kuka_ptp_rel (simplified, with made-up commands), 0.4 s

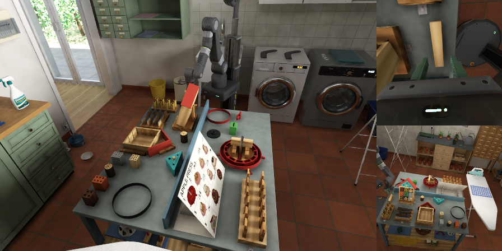R joints -6 34 106 0 41 70, 457 -20 103, -1 0 -100, -90 -44 0, 50. Torso joints 467. Base. Camera 1680 966 979, -62 -52 -59, -62 78 -4

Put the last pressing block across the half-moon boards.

PTP_REL {A1 -0.01, A2 1.24, A3 0.28, A4 0.01, A5 -1.51, A6 -0.01}
